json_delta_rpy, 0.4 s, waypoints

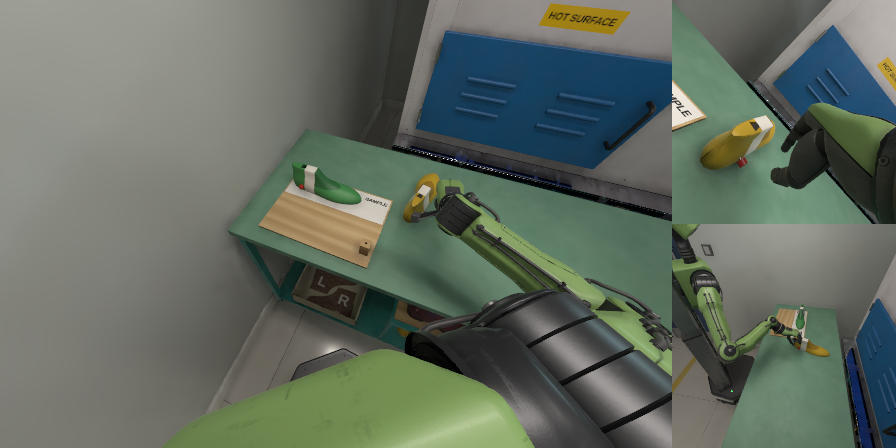R 440 -449 104, 15 -33 -93, 83 -47 30, 15, tips 15 26 125, 15 68 125, 7 44 74, -10 40 66. Base. Camera 117 -23 657, 53 -18 -83, -31 -95 0

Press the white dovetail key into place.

{"arm": {"position": {"x": 12.2, "y": -23.8, "z": -39.8}, "rotation": {"roll": 17.0, "pitch": -8.9, "yaw": -16.8}, "thumb": {"thumb_x": 0.0, "thumb_y": 0.4, "thumb_z": 0.1}, "index": {"index_x": -0.2, "index_y": 0.2, "index_z": 0.0}, "middle": {"middle_x": -0.9, "middle_y": -0.3, "middle_z": -0.4}, "ring": {"ring_x": 0.0, "ring_y": 0.0, "ring_z": 0.1}}}
